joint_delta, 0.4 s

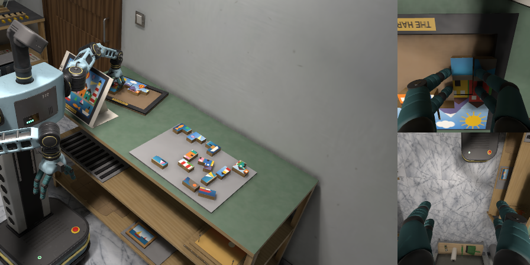R joints 113 47 -97 101 -73 97 144, 461 -191 290, 0 0 -100, 0 100 0, 112, tips 19 -66 131, 19 66 131, -19 66 131, -19 -66 131. L joints 81 128 -139 41 -39 62 87, -162 733 50, 0 0 -100, -99 -17 0, 41, tips 19 28 130, 19 -29 131, -19 -29 131, -19 29 131. Torso joints 701. Base. Camera 1311 -759 1301, -39 71 -59, 81 57 15

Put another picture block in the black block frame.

R500501500500500500499500 L383540599666471451525527t500514501i500487500m500487500r500513500 B500500500
